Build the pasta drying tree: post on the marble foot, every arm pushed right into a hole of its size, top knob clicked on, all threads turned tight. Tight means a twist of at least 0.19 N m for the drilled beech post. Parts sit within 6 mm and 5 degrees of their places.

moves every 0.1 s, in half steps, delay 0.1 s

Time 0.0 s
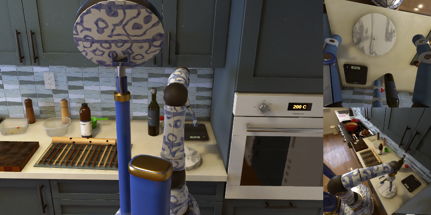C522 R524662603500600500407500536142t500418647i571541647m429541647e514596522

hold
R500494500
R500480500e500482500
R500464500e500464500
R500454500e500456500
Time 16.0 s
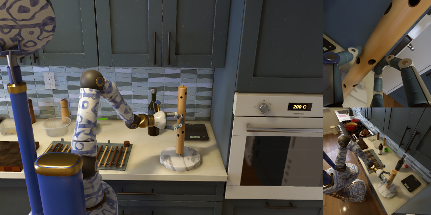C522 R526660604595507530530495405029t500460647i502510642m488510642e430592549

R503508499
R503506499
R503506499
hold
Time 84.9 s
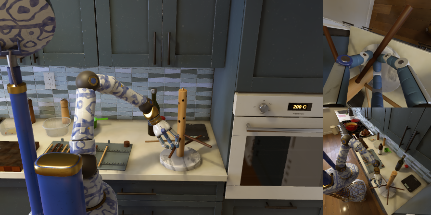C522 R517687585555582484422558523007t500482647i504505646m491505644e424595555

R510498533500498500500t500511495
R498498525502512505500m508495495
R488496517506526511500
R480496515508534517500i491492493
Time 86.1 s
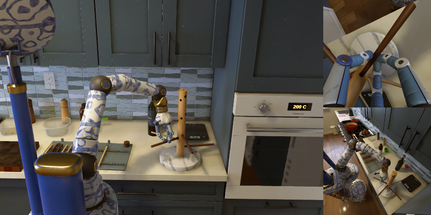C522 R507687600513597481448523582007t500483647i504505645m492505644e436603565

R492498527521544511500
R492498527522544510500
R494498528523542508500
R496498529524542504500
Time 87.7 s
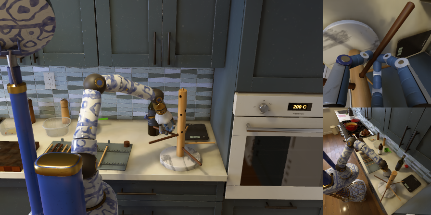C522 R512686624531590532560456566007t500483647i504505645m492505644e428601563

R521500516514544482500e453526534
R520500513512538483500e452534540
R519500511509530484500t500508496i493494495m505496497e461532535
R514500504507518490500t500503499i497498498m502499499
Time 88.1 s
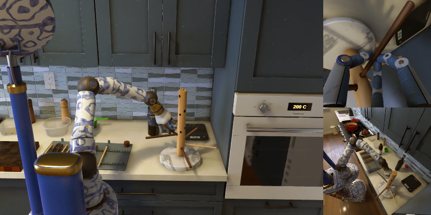C522 R516686627549582529570443543007t500483647i504505645m492505644e419607570

Rt500499500i501500500m499500500
R502500496t500499500i501500500m499501500
Rt500498500i501501500m498501500
Rt500498500i502501500m498501500
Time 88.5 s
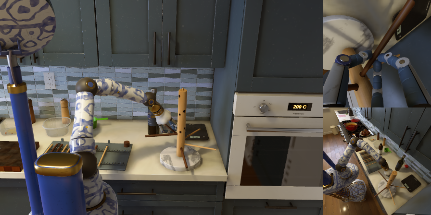C522 R517686627552581529570441540011t500480647i506506646m491506644e418607571

Rt500497500m498501500
hold
Rt500500499i508503500m496502501
Rt500503500i508503501m495502502
R498498499t500503500i508502501
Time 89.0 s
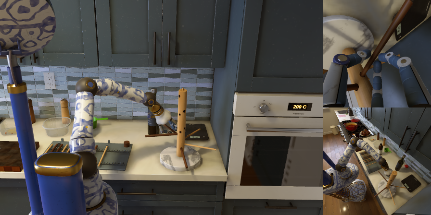C522 R517686627552581529570441540017t500478647i510508646m488508645e418607571

R492490499m497501501
R483480499m498501501
R469472511500502500500
R461468524501502503500
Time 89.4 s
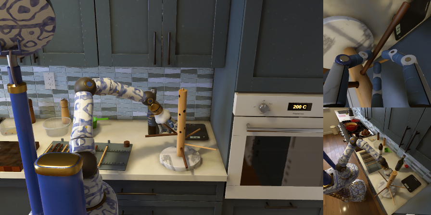C522 R515683627552581529570441540022t500481647i516509647m484509646e414606570

R461474533
R469482530500502500500
R482492521
R492496509
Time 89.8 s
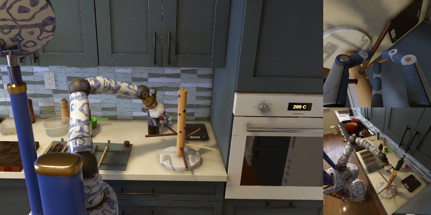C522 R507678634552581528571441539023t500481647i517509647m484510646e409608571

hold
hold
hold
R470508489494482499500
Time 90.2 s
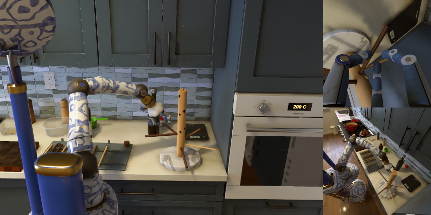C522 R507678634552581528571441539023t500481647i517509647m484510646e409608571

R439518476488462497500
R422520468485448495500
R421522470480440496500
R426520474477436497500e517454431
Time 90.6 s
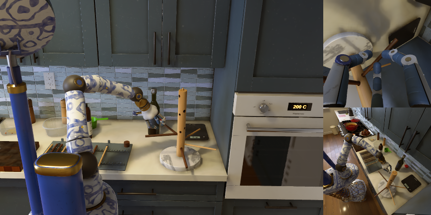C522 R494681629545582535554444563023t500481647i517509647m484510647e408597556

R430518476477436497500
R434518476477436497500
R441516476477436497500
R442514479477436497500
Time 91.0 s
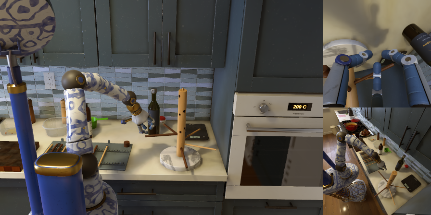C522 R477686623528588539510457590023t500481647i517509647m484510647e414590544

R441514481478436495500
R443514480480436496500
R443514480477436497500
R445512481477436497500
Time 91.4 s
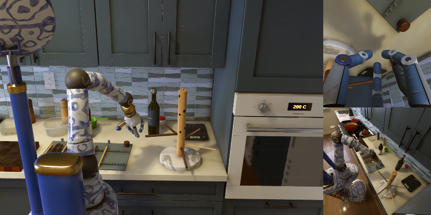C522 R465689619515592536470470590023t500481647i517509647m484510647e419588538

R443514482478436495500
R441514481478436495500
R439514480477436497500
R437516479477436497500
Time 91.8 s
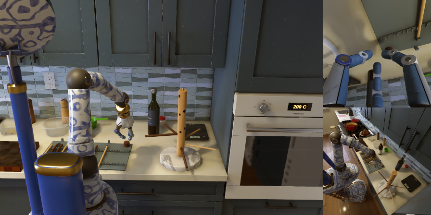C522 R452692615504597524429486569023t500481647i517509647m484510647e419588537

R433518479477436497500e484504511
R425520476478436495500e481504509
R420522474480438496500e480504506
R414526471482446496500
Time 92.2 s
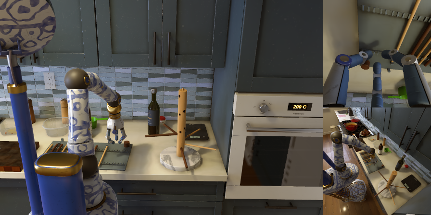C522 R437696610500600509405497530023t500481647i517509647m484510647e416588539

R416534472486456498500
R437546479489476500500
R465550489496492500500
R486534496
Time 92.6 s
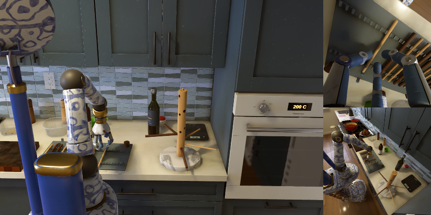C522 R422705604501600500400501504023t500481647i517509647m484510647e411590543

hold
R501502498
hold
hold
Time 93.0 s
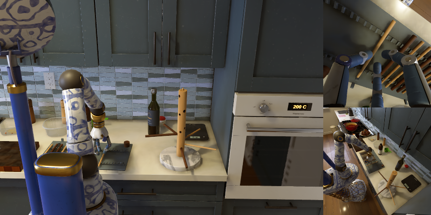C522 R421708604500600500400500504023t500481647i517509647m484510647e411591543

hold
R501520518
R502538536
R501540533
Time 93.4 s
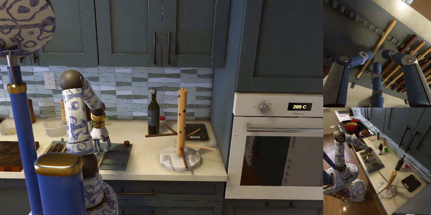C522 R421711606500600500400500504023t500481647i517509647m484510647e409593549

R501528518
R500516504
R501508503t500503500i497498500m502498500
R500504500t500506500i495497500m504497500
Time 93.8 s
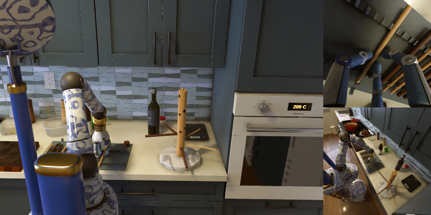C522 R421716610500600499400500504022t500481647i517509647m484510647e408596553

hold
Rt500506500i495497500m505498500
Rt500500499i495497500m501500500
Rt500500499i494496499
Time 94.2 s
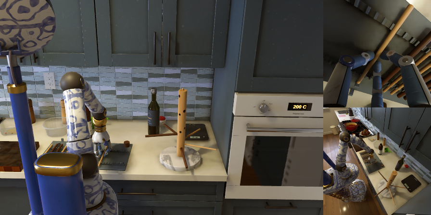C522 R421717610500600500400500504013t500486648i512508648m488508647e408596553

Ri494496499
Rt500503499i497497498m502498499
Rt500507498i494495496m506496497
Rt500508497i494495495m508495496
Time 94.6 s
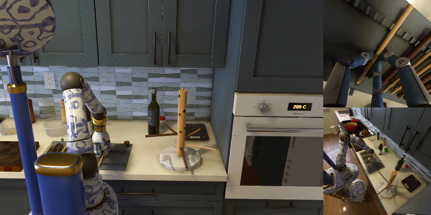C522 R421717610500600500400500504009t500485647i507506647m489507646e408596553

R500498500m506496497
R500494500m503497498
R500486500
R500470500i497494498
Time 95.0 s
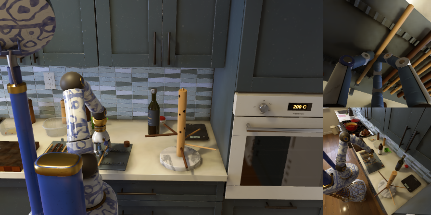C522 R421716610500600500400500504006t500485647i505506646m492506645e408595552

R503454499
R511434494501502498500
R523418488499504497500i495495497m504497498
R549418473498506495500
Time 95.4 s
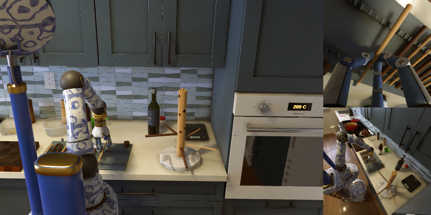C522 R423702609501600500400501506006t500485647i506506646m492506645e412590543

R575426458498506495500
R591436450498506495500
R599442447497508492500
R602448446498510490500
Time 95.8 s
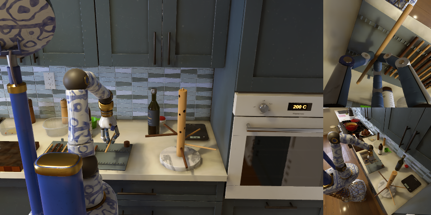C522 R439689600504600500401504510006t500485647i505506646m492506645e421586529

R605450445498510490500
R605454443496510489500
R605460443496510489500
R608464442496510489500
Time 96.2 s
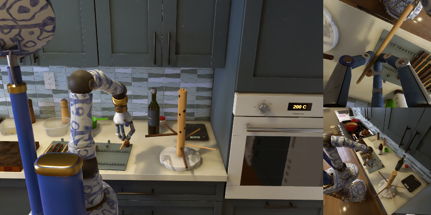C522 R464677587511599498402511518006t500485647i505506646m492506645e428584518

R611468441498510490500
R611474441497508492500
R611476441497508492500
R611482441497508492500
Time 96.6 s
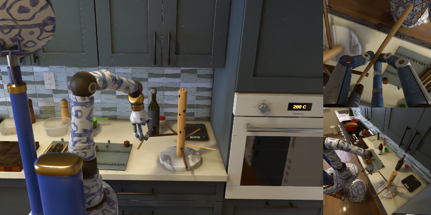C522 R487671575516599496404516524006t500485647i505506646m492506645e430584515

R611488446497506492500
R604500462499504493500e494508578
R591510485499504493500e498516604
R571520513
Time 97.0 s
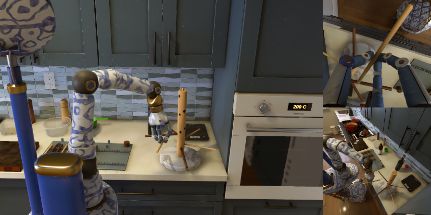C522 R507670567518598495406519527006t500485647i505506646m492506645e429586531

R550530530
R526524525
R510510511
hold
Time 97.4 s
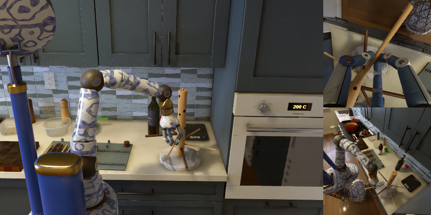C522 R515675571519598494406520527006t500485647i505506646m492506645e432590543

hold
hold
R504502526
R506504546
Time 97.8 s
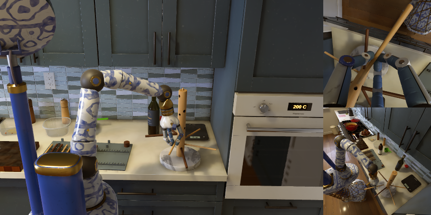C522 R516675572520598494406521527006t500485647i505506646m492506645e432590544

R506504542
R504502521
R502500510
R503502508
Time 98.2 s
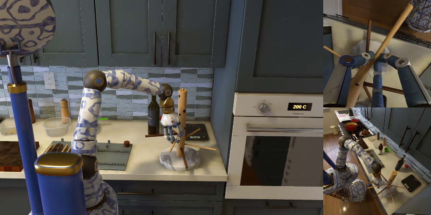C522 R517676579520598494406521527006t500485647i505506646m492506645e433593549

R503504508
R501504507
R499504506
R500502504
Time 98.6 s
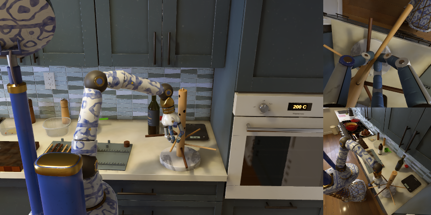C522 R517677581520598494406521527006t500485647i505506646m492506645e434593550

R502502505
R501504507
hold
hold
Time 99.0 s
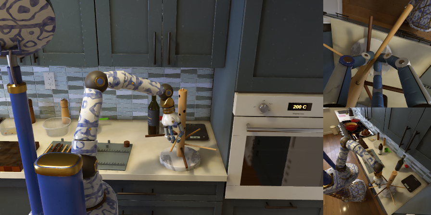C522 R517678582520598494406521527006t500485647i505506646m492506645e434594551

hold
R508498512500494500500t500508496i494494495m505496497
R513496525501492498500t500511495i491492493m508494495
R513496534501494498500m509494495
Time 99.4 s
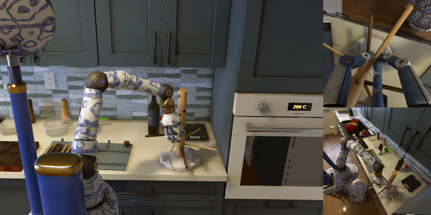C522 R518677584520598495405521525006t500485647i505506646m492506645e435595553

R509498534502500501500
R498500525502514505500
R485498515503528508500
R474498515506540511500e496512520
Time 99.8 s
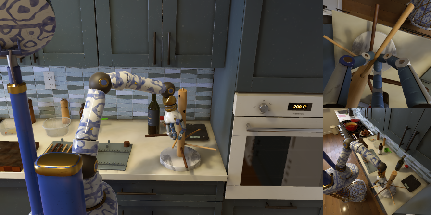C522 R519677589518598494407519531005t500485647i505505645m493505645e437597557

R470498518507546514500
R473500521507550514500i491492494
R474498524510550513500
R477498527512550512500
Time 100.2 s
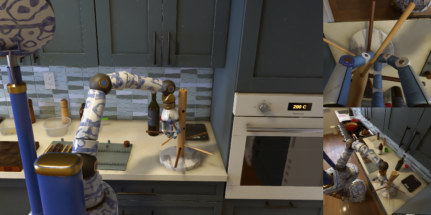C522 R512677594506600496424507565005t500485647i505505645m493505645e436600560

R479500528512550512500
R483500530513550510500
R485498530514550508500e495506511
R488498532514550508500
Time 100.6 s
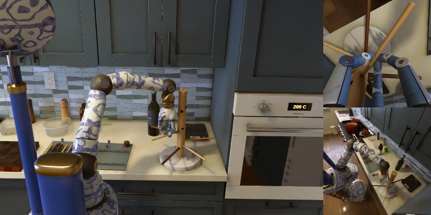C522 R508677600499600504453496588005t500485647i505505645m493505645e436601562

R493500536515550506500
R498500534517552505500
R501498533518550504500
R504498530514544502500
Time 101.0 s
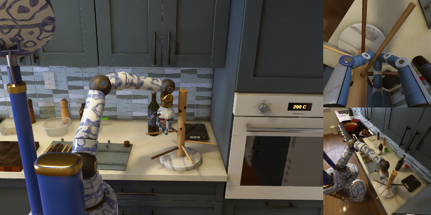C522 R506677607498599514484486598005t500485647i506505646m494505645e434602563

R505500524511536500500t500508496i493494495m505496496
R505500513507522499500t500503499i497498499m502499499e491504505
R505498504504508500500t500499500i501500500m499500500e496502505
Rt500499500i501501500m499501500
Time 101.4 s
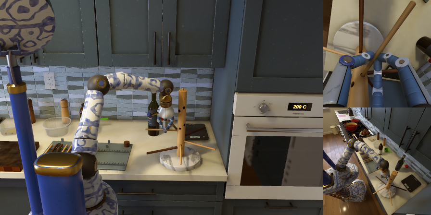C522 R507677611502598520505480598006t500484647i506506646m493506645e433602564

R503500499t500499499i501501499m498501500
Rt500498499i502501499m498501500
Rt500496500i504502500m497502500
hold
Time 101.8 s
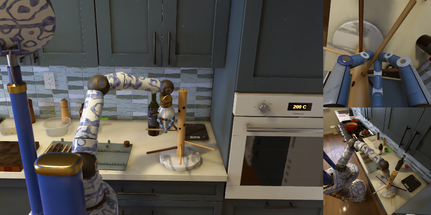C522 R507677611501598521505479598011t500482647i508507645m491507645e433602564

Rt500499500i506502501m496502501
Rt500502499m496501501
R500498500t500500499i505502500m494502501
R497488497i504501500m495501501
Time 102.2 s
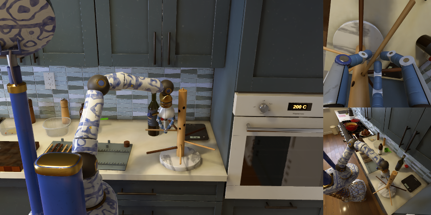C522 R507677611502598521505479598018t500481647i514509646m487509645e433602564

R492476494t500499500
R475464493
R457460494499500502500
R450468496
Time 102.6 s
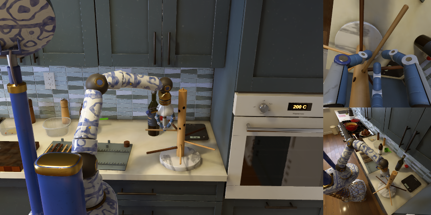C522 R503671610502598521505479598023t500480646i517510646m483509646e429598560

R456480496
R475490498
R489496500
hold
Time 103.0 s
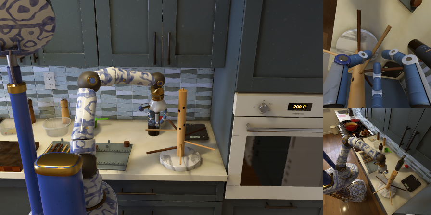C522 R496667610501598521505479598024t500480646i517510646m483509646e425595555

hold
hold
R466506507498488499500e480496491
R427514512496476498500e463488475
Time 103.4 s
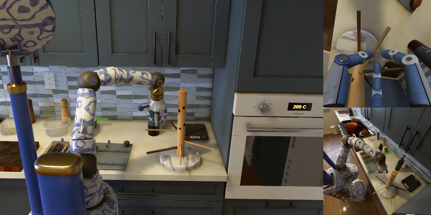C522 R493667610501598520502480598024t500480646i517510646m483509646e423595555

R398520514497464497500e458482460
R385524513495452496500e461480455
R380528511493442495500e467482455
R379532508492436494500
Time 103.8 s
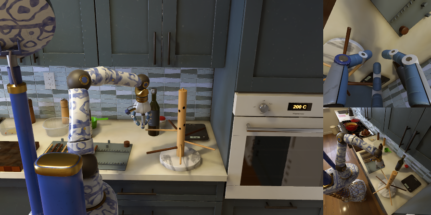C522 R469672613498599517468483593024t500480646i517510646m483509646e415591545

R381534503492434494500
R386536501492434494500
R391538496492434494500
R389540493492434494500e480498485
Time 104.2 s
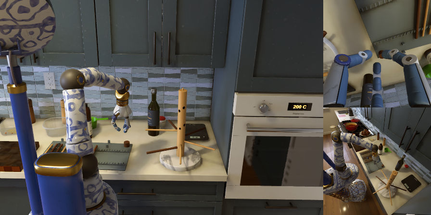C522 R444680613497599510427491568024t500480646i517510646m483509646e412589538

R387542488493436495500e476500490
R385546483493436495500
R387550479493440495500
R389552480493448497500
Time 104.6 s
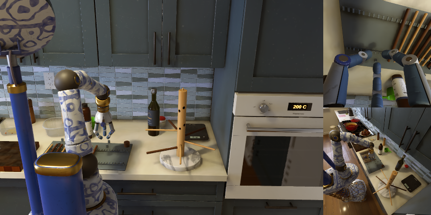C522 R420690609499600503404498527024t500480646i517510646m483509646e407589536

R393554480494460498500
R404556480496472498500
R435558485498484499500
R468556493e465518520
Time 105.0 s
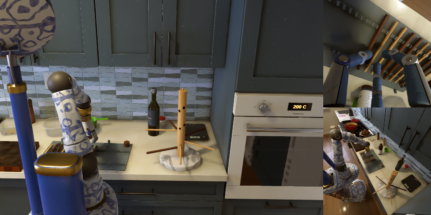C522 R400703605501600500400501504024t500480646i517510646m483509646e399592539

R490536498
R496514500
hold
hold
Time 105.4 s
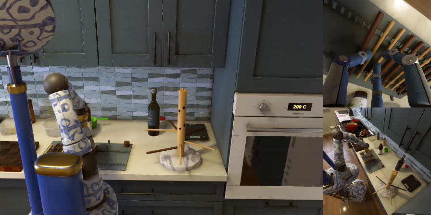C522 R399708605500600500400500504024t500480646i517510646m483509646e396594541

hold
R505518519
R506538535
R505540535
R503528519
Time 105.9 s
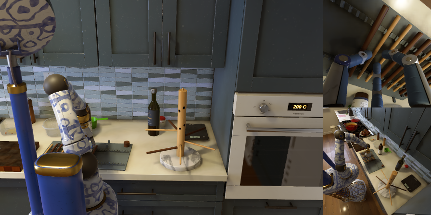C522 R400713610500600499400500504024t500480646i517510646m483509646e393598548

R500516504
R501508503t500502500i498499500m502499500
R500504500t500504500i496498500m504498500
hold
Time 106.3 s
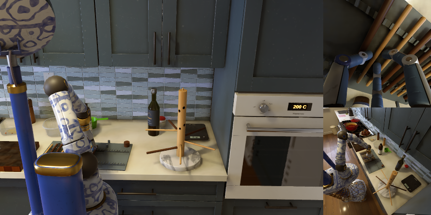C522 R400716611500600499400500504021t500482646i516509646m484509646e392599550

Rt500504500i496498500m504498500
Rt500504500i496498500m504498500
Rt500499500i496498500m504498500
Ri496497500m499500500
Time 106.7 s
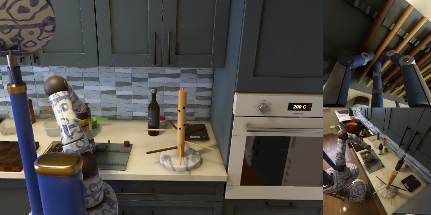C522 R400716611500600500400500504013t500485647i512508647m488507647e392599550

Ri495497500
Ri495497500
Ri495496499m499500500
Rt500501499i498497498m502499499
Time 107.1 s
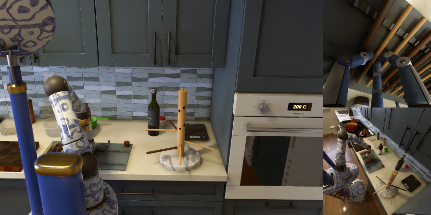C522 R399716611500600500400500504012t500483646i508506648m487507647e392599550

R502500501t500505498i495495496m506497497
R502498501t500506498i494495495m507496497
R500494500
R500486500
